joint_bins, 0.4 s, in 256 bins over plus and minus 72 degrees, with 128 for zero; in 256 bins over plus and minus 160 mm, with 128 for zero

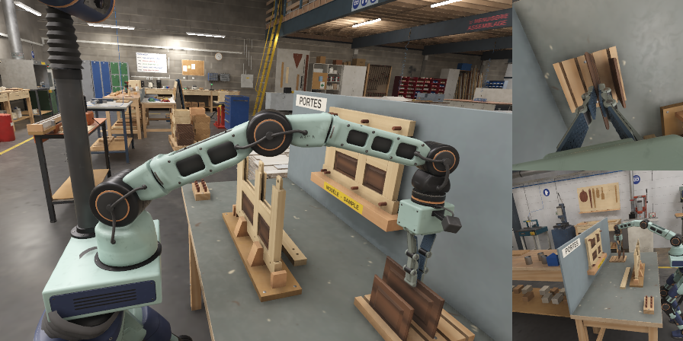R joints 19 58 -2 44 -2 77 -109, 662 -248 145, 0 -7 -100, -100 0 0, 7. Torso joints 324. Base. Camera 117 -673 564, 31 90 -30, 95 -31 4

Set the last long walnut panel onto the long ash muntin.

117 110 127 144 125 124 139 0 128 128 128 128
